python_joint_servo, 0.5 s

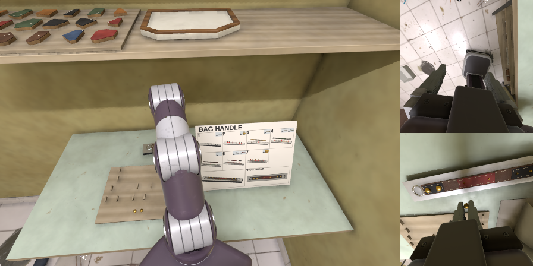R joints 50 42 25 73 1 41 3, 360 -544 75, 0 2 -100, -80 -59 -1, 12. L joints 5 4 32 108 0 37 -5, 381 218 182, 0 0 -100, 0 -100 0, 94. Torso joints 732. Base. Head -64 47. Camera -23 -74 788, 30 -61 -73, -90 -44 0
right.servo_j([0.874, 0.732, 0.430, 1.280, 0.015, 0.712, 0.050])
right.gripper.move(0.012)
left.servo_j([0.094, 0.071, 0.550, 1.880, 0.002, 0.641, -0.096])
left.gripper.move(0.094)
torso.move(0.732)
base.move(0.000, 0.000, 0.000)
head.move(-1.114, 0.815)

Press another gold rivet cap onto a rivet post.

right.servo_j([0.887, 0.960, 0.316, 1.029, 0.012, 0.836, 0.041])
right.gripper.move(0.000)
left.servo_j([0.095, 0.070, 0.551, 1.881, 0.001, 0.641, -0.096])
